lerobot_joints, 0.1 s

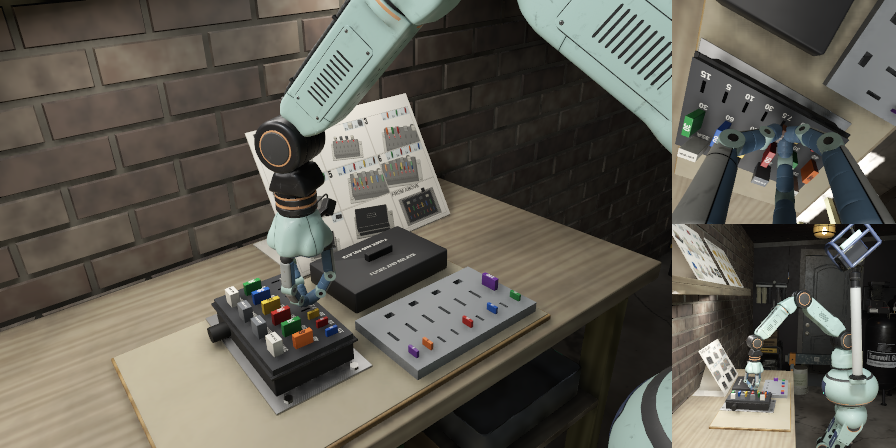R joints -30 40 92 -4 42 -150, 469 278 91, 1 1 -100, -100 -6 -1, 0, tips 0 -10 145, 5 5 144, -5 5 144. Torso joints 306. Base. Camera -175 546 555, 80 -41 -44, -48 -87 -6
{"j1.pos": -30.0, "j2.pos": 40.4, "j3.pos": 92.2, "j4.pos": -3.9, "j5.pos": 42.1, "j6.pos": -150.5, "grip.pos": 0, "thumb_x.pos": 0.0, "thumb_y.pos": -10.2, "thumb_z.pos": 144.8, "index_x.pos": 4.7, "index_y.pos": 4.6, "index_z.pos": 144.5, "middle_x.pos": -5.2, "middle_y.pos": 4.7, "middle_z.pos": 144.1, "t1.pos": 305.6, "forward.pos": 0.0, "left.pos": 0.0, "turn_left.pos": 0.0}

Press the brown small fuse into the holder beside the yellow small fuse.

{"j1.pos": -30.0, "j2.pos": 41.1, "j3.pos": 92.2, "j4.pos": -4.0, "j5.pos": 41.3, "j6.pos": -150.4, "grip.pos": 22, "thumb_x.pos": 0.0, "thumb_y.pos": 16.0, "thumb_z.pos": 126.3, "index_x.pos": -25.0, "index_y.pos": -14.5, "index_z.pos": 115.1, "middle_x.pos": 23.7, "middle_y.pos": -13.3, "middle_z.pos": 115.3, "t1.pos": 305.6, "forward.pos": -0.1, "left.pos": -0.1, "turn_left.pos": 0.0}
